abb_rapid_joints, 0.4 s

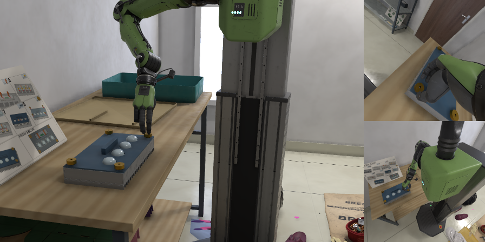R joints -60 67 136 -37 53, 228 -276 85, -4 -3 -100, 96 28 -5, 34, tips 15 22 124, 24 71 125, 6 71 125, -10 40 66. Torso joints 788. Base. Camera 1295 256 461, -89 -35 -28, -36 93 2
MoveAbsJ [-60.3,67.1,135.8,-36.7,52.8], vmax, fine, tool0;
g_MoveTo 33.8;
Set_thumb [15.2,21.8,124.3];
Set_index [23.6,70.7,125.1];
Set_middle [6.3,70.6,124.9];
Set_ring [-9.8,40.1,65.9];
Set_torso [788.2];
Set_base [0.0,0.0,0.0];

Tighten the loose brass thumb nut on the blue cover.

MoveAbsJ [-61.8,66.8,127.4,-17.3,41.4], vmax, fine, tool0;
g_MoveTo 33.5;
Set_thumb [15.1,21.7,124.3];
Set_index [23.7,70.2,125.3];
Set_middle [6.3,70.8,124.9];
Set_ring [-9.9,40.3,65.6];
Set_torso [790.1];
